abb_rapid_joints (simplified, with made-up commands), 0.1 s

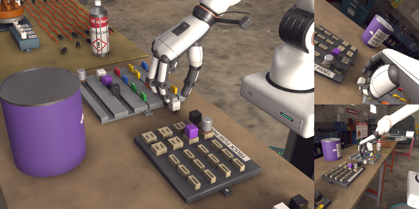R joints -1 -13 136 -17 24 8, 519 12 43, -1 -1 -100, 100 -9 0, 32, tips 21 40 177, 34 93 178, 9 93 178, -15 57 94, -30 56 84. Torso joints 372. Base. Camera 1001 733 532, -43 -74 -52, -87 50 2
MoveAbsJ [-0.8,-12.9,135.7,-17.2,24.3,8.5], v10, fine, tool0;
g_MoveTo 32.2;
Set_thumb [21.4,39.8,176.6];
Set_index [33.9,93.1,178.1];
Set_middle [8.9,93.4,177.9];
Set_ring [-14.5,56.9,93.7];
Set_little [-30.2,55.7,84.2];
Set_torso [371.7];
Set_base [0.0,0.0,0.0];

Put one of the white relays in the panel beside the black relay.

MoveAbsJ [-0.9,-12.8,135.8,-17.9,24.1,9.5], v30, fine, tool0;
g_MoveTo 32.3;
Set_thumb [21.4,40.0,176.6];
Set_index [33.9,93.0,178.6];
Set_middle [8.8,93.3,177.2];
Set_ring [-14.7,57.1,93.9];
Set_little [-29.9,55.6,83.4];
Set_base [0.2,0.1,0.0];
